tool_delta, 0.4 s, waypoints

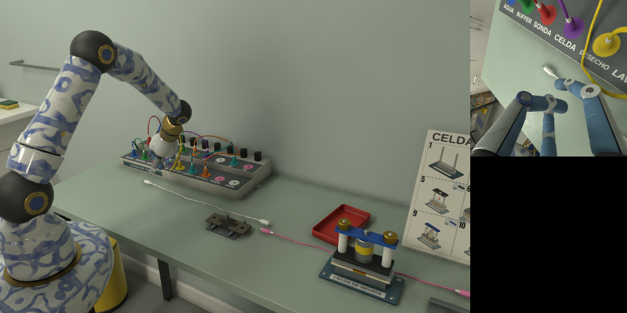R -293 546 1151, -45 83 31, 69 55 -47, 24, tips 0 21 119, 16 10 146, -17 10 147. Base. Camera 626, -2 41 91, 100 5 0

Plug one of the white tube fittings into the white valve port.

R492521522523513515501t500500500i500500500m500500500 B500500500
